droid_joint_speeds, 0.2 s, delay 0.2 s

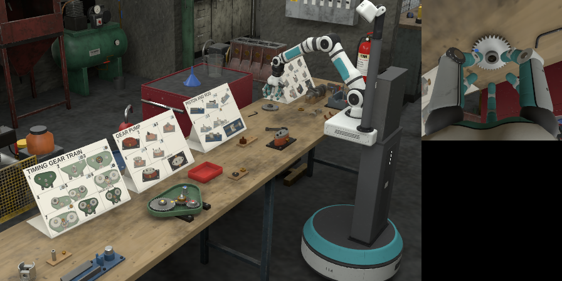R joints 10 35 87 0 49 -17, 693 -110 91, 16 -3 -99, 98 13 16, 63, tips 0 -39 147, 38 -12 146, 23 32 147, -23 32 147, -38 -12 147. Torso joints 627. Base. Camera -974 2759 1247, 55 -73 -41, -80 -60 0

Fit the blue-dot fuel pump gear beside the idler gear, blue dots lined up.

[-0.01, 0.32, -0.35, -0.02, 0.26, 0.01, 0.60, 0.000, 0.000, 0.000, 0.000, 0.000, 0.000, 0.000, 0.000, 0.000, 0.000, 0.000, 0.000, 0.000, 0.000, 0.000, 0.000, 0.000, 0.000, 0.00]
